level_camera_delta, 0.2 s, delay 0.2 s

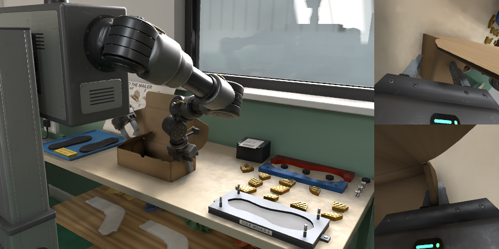R 11 525 1275, 26 90 34, 80 0 -60, 9. L -226 452 1440, 49 81 -32, 63 -58 -51, 68. Base. Camera 1346, 0 26 97, 100 -1 0

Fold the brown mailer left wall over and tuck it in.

R501505501503500498497 L520515486520498525486
